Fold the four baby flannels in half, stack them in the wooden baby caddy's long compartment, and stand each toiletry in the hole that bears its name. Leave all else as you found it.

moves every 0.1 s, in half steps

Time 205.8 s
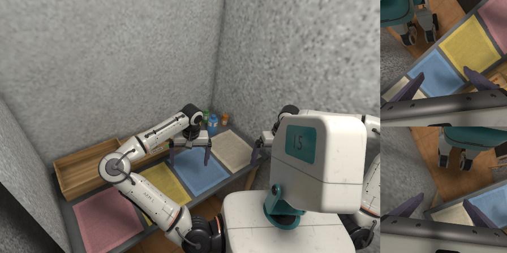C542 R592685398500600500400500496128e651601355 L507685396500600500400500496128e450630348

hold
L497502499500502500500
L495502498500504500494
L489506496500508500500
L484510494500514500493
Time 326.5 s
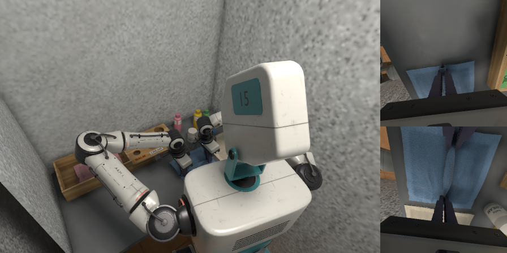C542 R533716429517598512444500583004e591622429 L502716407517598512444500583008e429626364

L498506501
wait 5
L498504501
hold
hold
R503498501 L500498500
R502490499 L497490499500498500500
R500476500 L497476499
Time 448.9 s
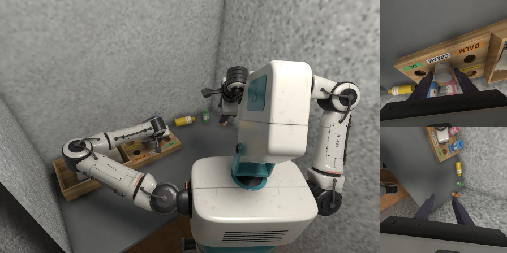C542 R538636422501587550500450587056e611586382 L460704446480585549407500462070e416636365

L500486489
L503482486
L504478483
L504476485
L505472487
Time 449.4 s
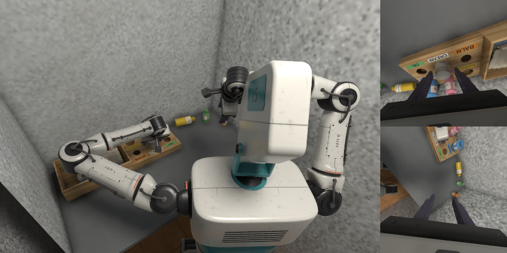C542 R538636422501587550500450587056e611586382 L460698442480585549407500462070e415636363

L508470488
L511468491
L516466497500502500500
L522466501500506500500
L529466503500510500500
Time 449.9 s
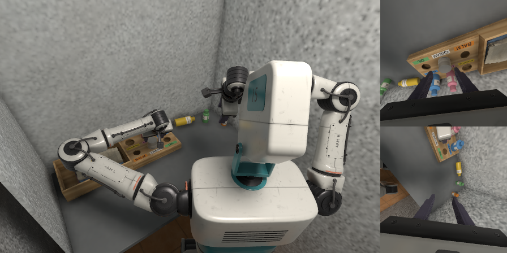C542 R538636422501587550500450587056e611586382 L464689441481585550407500464070e416633363

L537470504500512500500
L544476505500514500500e513474516
L546484506499516498500e516476517
L550492511499516498500e517480523
L554496518500516500500
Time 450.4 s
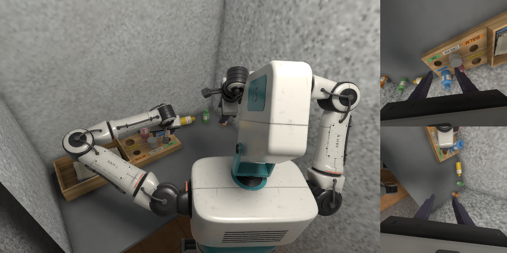C542 R538636422501587550500450587056e611586382 L475684442488585551403501476070e420627368

L552500525500516500500
L552502530500516500500
L552500534500516500500
L550500539500516500500
L551500541502514499500
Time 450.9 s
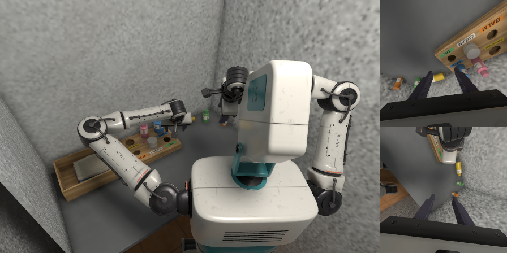C542 R538636422501587550500450587056e611586382 L491684451496585552400500492070e428623379

L550500544502514499500e535488535
L550498546500514500500
L549498548500514500500
L547500549501514497500
L547500547501512497500
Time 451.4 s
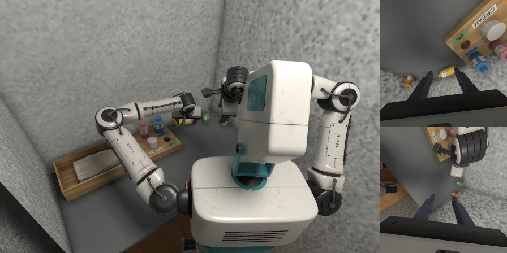C542 R538636422501587550500450587056e611586382 L505684464503585552400500505070e439622390

L545500548502512499500
L543500549502512499500
L540498548500510500500e538500527
L537500545500510500500e540500526
L537500545503510501500
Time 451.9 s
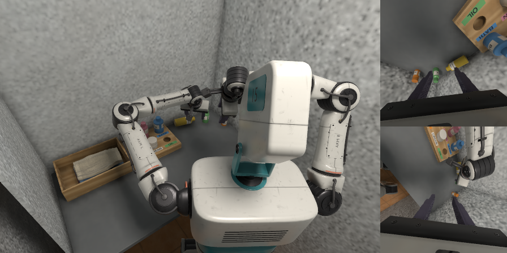C542 R538636422501587550500450587056e611586382 L516684477508585551401500516070e450622398

L534500544502508499500
L532500543502508499500
L529502542502508499500
L529506542500506500500
L526508539500504500500
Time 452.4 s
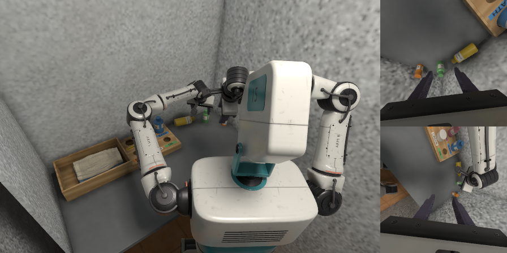C542 R538636422501587550500450587056e611586382 L525684489512585551403500523070e460626405

L523512538502504499500
L520514537502504499500
L520514535502504499500
L515514530e532510512
L511512526500502500500
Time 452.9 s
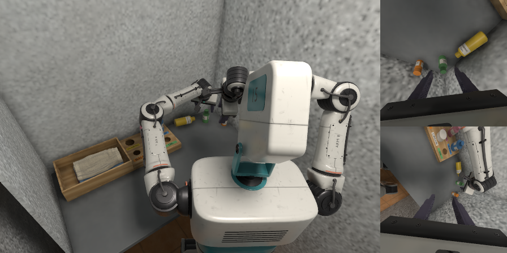C542 R538636422501587550500450587056e611586382 L530688498514585551403501526070e470630410

L505508517
L502506510
hold
hold
L501502502
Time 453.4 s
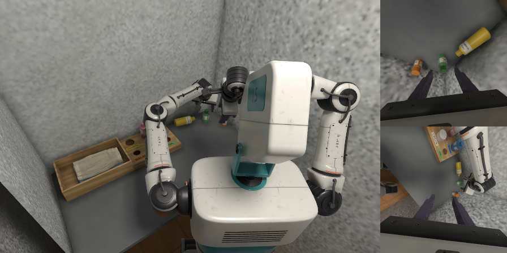C542 R538636422501587550500450587056e611586382 L531689501514585550404501527070e473632410

L501504502
L502510504
L502516506503500501500
L504520509
L504522509
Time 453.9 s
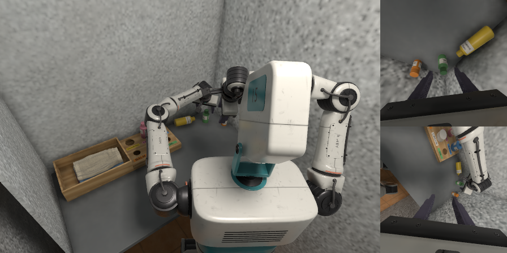C542 R538636422501587550500450587056e611586382 L532693503514585551404500527070e474634411

L502522510
L502522510
L502522510
L504522509
L502520510
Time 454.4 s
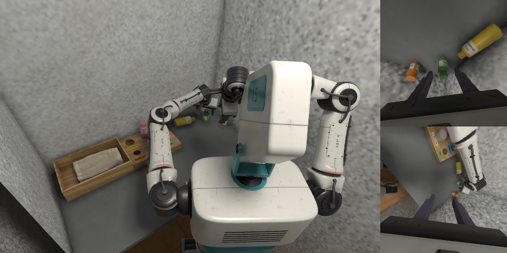C542 R538636422501587550500450587056e611586382 L533699505514585551404500527070e476638412

L502522510
L503522512
L504522509
L504518509
L501514508
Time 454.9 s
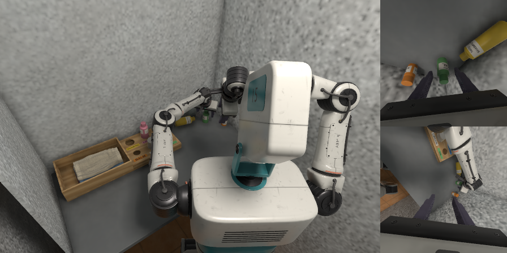C542 R538636422501587550500450587056e611586382 L534705508514585551404500527070e479642413

L502512506
L502508504
hold
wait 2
L500500500500500500497
hold
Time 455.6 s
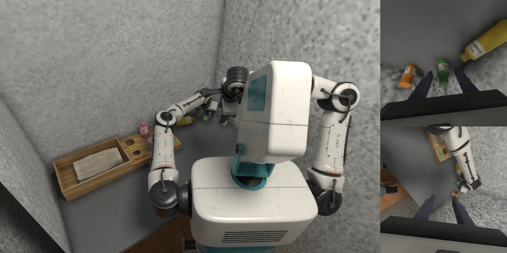C542 R538636422501587550500450587056e611586382 L534706509514585551404500527070e481643414

hold
L500500500500500500497
hold
L500500500500500500497
hold
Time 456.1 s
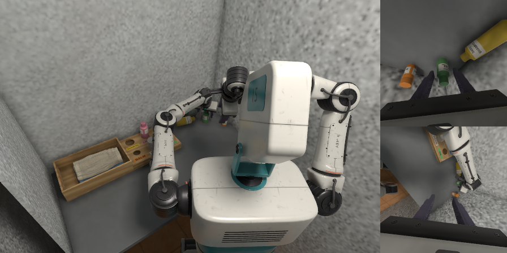C542 R538636422501587550500450587056e611586382 L534706509514585551404500527061e481643414

L500500500500500500497
hold
L500500500500500500497
hold
L500500500500500500497
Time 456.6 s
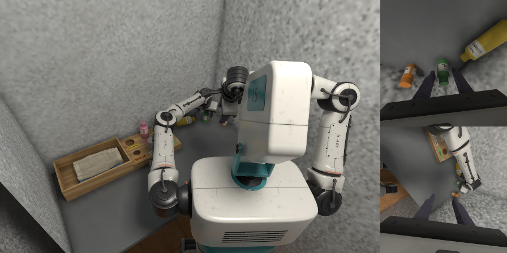C542 R538636422501587550500450587056e611586382 L534706509514585551404500527055e481643414

hold
L500500500500500500497
hold
L500500500500500500497
hold
